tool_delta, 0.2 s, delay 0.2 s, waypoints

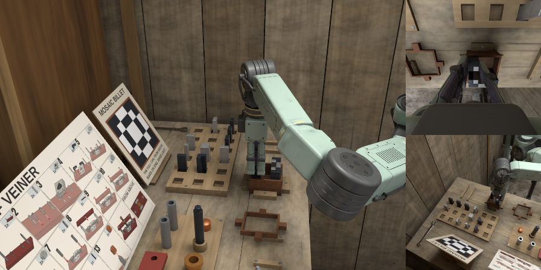R 114 593 916, 0 100 1, 19 -1 98, 24. Base. Camera 675, -2 48 88, 100 4 0

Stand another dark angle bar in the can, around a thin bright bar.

R500500499501501500507 B500500500
